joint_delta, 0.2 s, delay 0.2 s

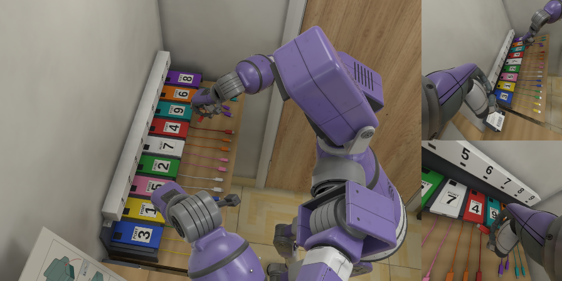R joints 48 61 -37 128 34 -93 68, 433 -277 974, -6 -2 -100, 93 -36 -4, 0, tips 18 38 106, 20 53 108, 6 45 63, -10 43 56. L joints 137 74 -83 116 112 -80 3, 393 234 1260, 0 0 -100, -71 70 0, 4, tips 18 -33 107, 18 -61 108, 6 -43 74, -10 -40 66. Torso joints 488. Base. Camera 256 595 2078, 10 -57 -82, -98 -17 0

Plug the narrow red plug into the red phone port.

R549380428452412287709501t501508496i501493496m500500500r500500501 L498500498501499502499501t500500500i500500500m500500500r500500500 T501 B500500500
